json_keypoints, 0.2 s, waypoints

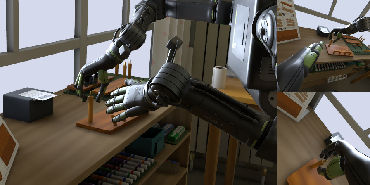R 511 -59 97, 5 -1 -100, 100 3 5, 26, tips 14 26 125, 24 67 126, 6 67 125, -10 41 58, -22 40 54. L 337 202 158, -34 -75 -57, -93 37 7, 30, tips 56 -104 75, 26 -144 96, 5 -154 102, -17 -144 97, -39 -121 88. Base. Camera 372 1247 469, 0 -97 -26, -100 -1 6
{"right": {"points": [504.6, -57.9, 216.6, 488.3, -60.1, 95.6, 533.9, -58.8, 98.0], "thumb": [14.5, 26.4, 124.6], "index": [24.3, 67.2, 125.8], "middle": [6.1, 66.9, 125.4], "ring": [-9.9, 41.5, 58.5], "little": [-22.1, 39.9, 54.0]}, "left": {"points": [377.5, 291.8, 226.7, 313.5, 211.5, 159.7, 359.7, 193.0, 156.3], "thumb": [55.6, -103.8, 74.5], "index": [26.4, -143.8, 96.4], "middle": [4.8, -153.5, 102.2], "ring": [-17.2, -144.5, 97.2], "little": [-39.3, -120.6, 88.2]}, "base": [0.0, 0.0, 0.000]}

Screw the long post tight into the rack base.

{"right": {"points": [507.1, -62.5, 216.6, 492.7, -71.0, 95.6, 532.5, -50.3, 97.8], "thumb": [14.8, 27.2, 124.8], "index": [23.3, 66.2, 125.8], "ring": [-9.9, 38.5, 62.4], "little": [-21.0, 39.6, 58.3]}, "left": {"points": [377.7, 292.1, 225.9, 313.8, 211.7, 159.1, 359.6, 193.3, 155.7], "thumb": [55.7, -103.8, 75.0], "index": [26.4, -142.8, 96.9], "middle": [4.8, -153.6, 102.1], "ring": [-17.2, -144.5, 97.1], "little": [-39.9, -123.0, 85.0]}, "base": [0.0, 0.1, 0.000]}
